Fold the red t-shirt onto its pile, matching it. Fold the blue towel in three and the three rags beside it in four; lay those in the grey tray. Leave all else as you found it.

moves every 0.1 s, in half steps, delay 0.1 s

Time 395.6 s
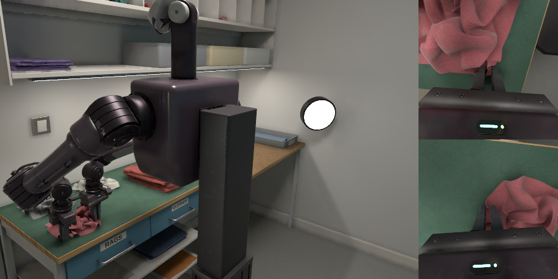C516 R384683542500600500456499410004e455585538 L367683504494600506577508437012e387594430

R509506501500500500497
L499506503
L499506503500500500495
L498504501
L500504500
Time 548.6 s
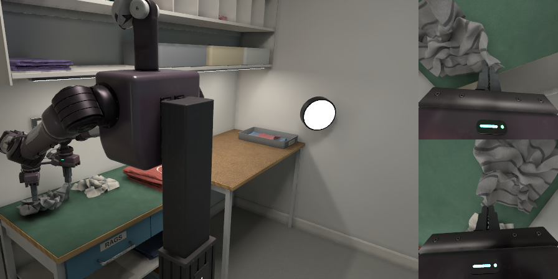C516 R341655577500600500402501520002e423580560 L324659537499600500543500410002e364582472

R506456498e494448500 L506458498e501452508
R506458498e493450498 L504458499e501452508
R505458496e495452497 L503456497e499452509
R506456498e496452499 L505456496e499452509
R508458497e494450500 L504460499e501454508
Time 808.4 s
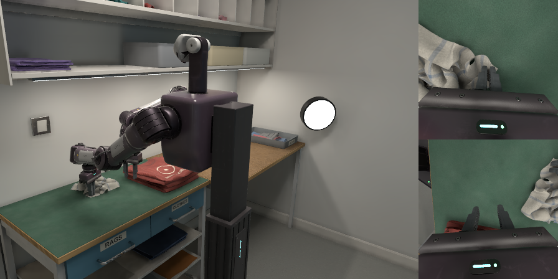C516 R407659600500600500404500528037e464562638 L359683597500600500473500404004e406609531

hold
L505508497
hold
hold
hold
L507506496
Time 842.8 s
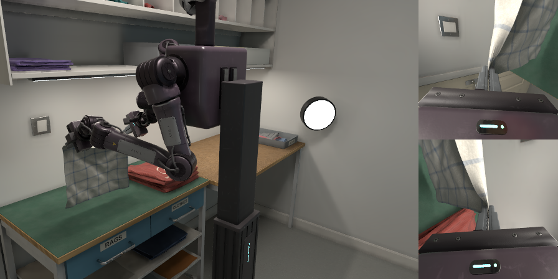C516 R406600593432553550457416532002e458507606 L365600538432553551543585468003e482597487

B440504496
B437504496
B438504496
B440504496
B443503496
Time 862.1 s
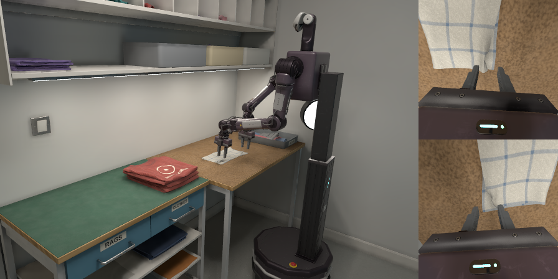C516 R569671782496600503422495562038e622555808 L525671728495600503578506438038e598599672

R510460493 L510460493
R508468494 L508466494
R505476497 L507476495
R502486496 L503486498
R503494498
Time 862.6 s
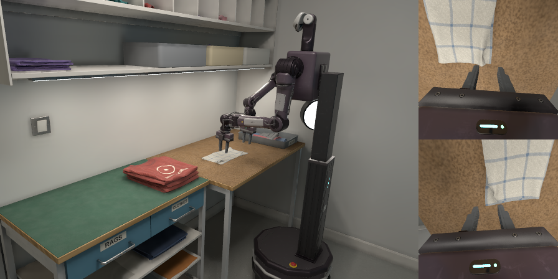C516 R571663781496600503422495562038e625550812 L527663727495600503578506438038e600599669

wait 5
L501500497
hold
hold
hold
R498504501500496500500e491496494
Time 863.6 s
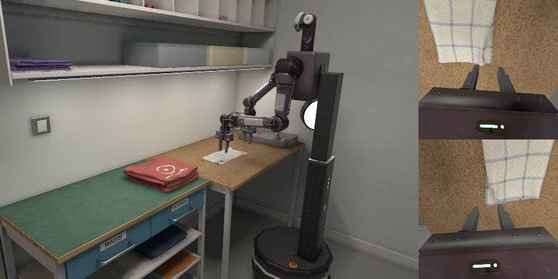C516 R571662781496600503422495562038e625550812 L527663727495600503578506438038e600599669

R495510503500492500500
R490516507499486498500
R490520510498484497500
R486524512498482497500
R485526513498478497500
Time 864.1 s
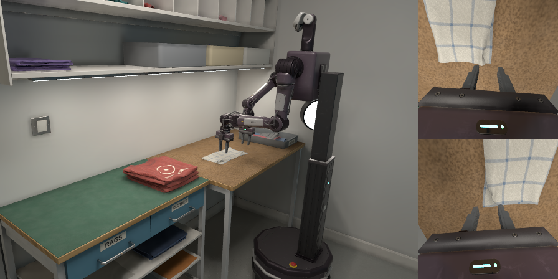C516 R569666783497600502416497555038e622550810 L527663727495600503578506438038e600599669

R485528513498478494500
R484528511498480494500
R488528511498480497500
R490530510499484498500
R495530506500492500500 L503498501
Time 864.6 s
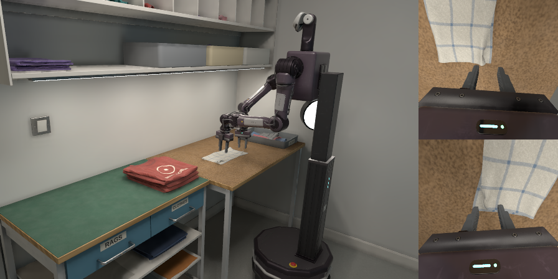C516 R564674786502600499407502537038e616554802 L527663727495600503578506438038e600599669

R500528500
R503522501500500500500
R503514498
R503506501
hold
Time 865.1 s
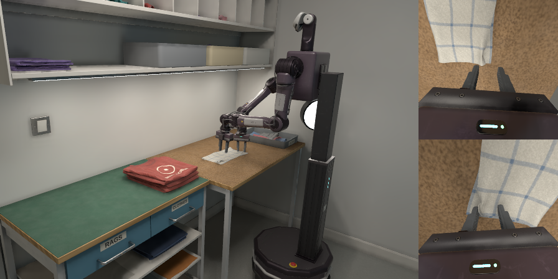C516 R563682787503600499406503534038e615560796 L527662727495600503578506438038e600599669

hold
hold
R503500498
R505504497
R505506497
hold
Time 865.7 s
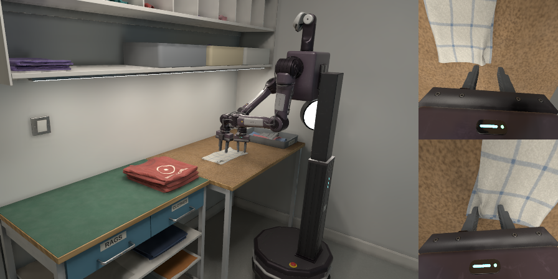C516 R564683787503600499406503534038e615560795 L527663727495600503578506438038e600599669

R503502498
hold
R503502498500500500503
hold
R502500499499498498497
R500500500
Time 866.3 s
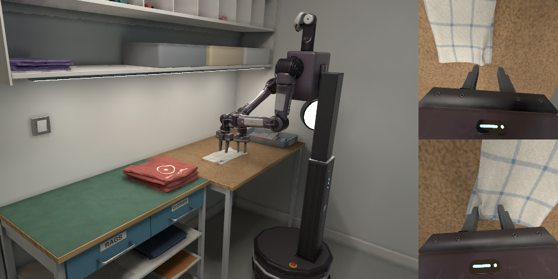C516 R563683787502600500406502534038e615561795 L527662727495600503578506438038e600599669

R498502501
R498502501499500498493
R498502501499500498492
R498500501499500498494
R500502500499500498493
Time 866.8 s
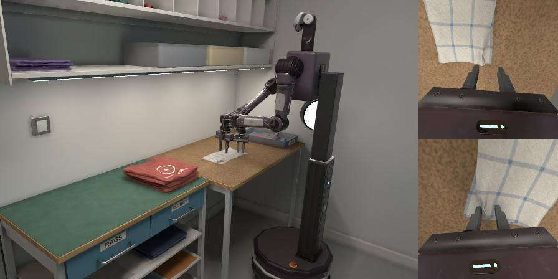C516 R562683788503600499406503533024e614561793 L527662727495600503578506438038e600599669

R500502500
R500500500499500498495
R498502501
R498502501498500497495
R498502501
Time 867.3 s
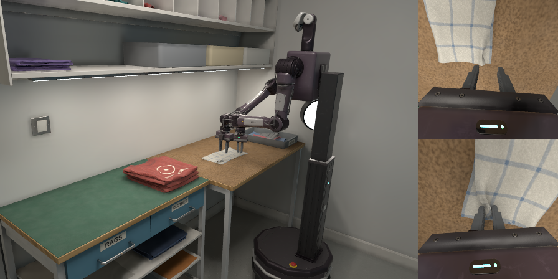C516 R560683788504600499406504533010e612562790 L527662727495600503578506438038e600599669

R500502500499500496497
R498502501498500494500
R501502502497500492497
R501504502497500492500
R500500500498500494500
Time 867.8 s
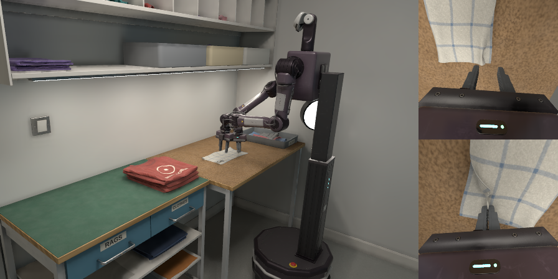C516 R559683789510599496406511533002e609565779 L527662727495600503578506438038e600599669

R498500501
R504500502499500498500
hold
hold
hold
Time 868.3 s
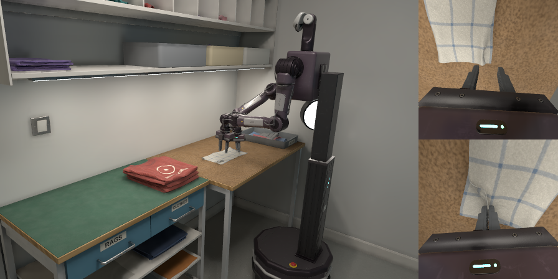C516 R558683789512599496406513532002e609568771 L527663727495600503578506438038e600599669

hold
hold
R506502501502504506500e500496517
R507496500503504508500e502492530
R516498499501502504500
R512492499502502506500e525496575
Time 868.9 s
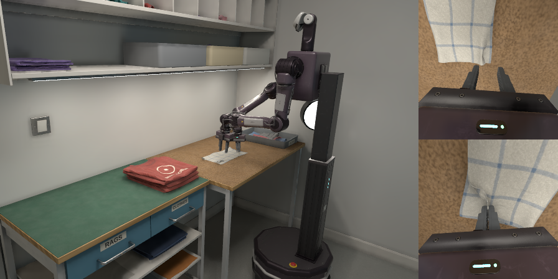C516 R558683789509600497407510534002e609567775 L527662726495600503578506438038e600599669

R504482502504504509500e534498576
R503478505504504512500
R504478502506506515500
R503478501505508518500
R500480500506508520500
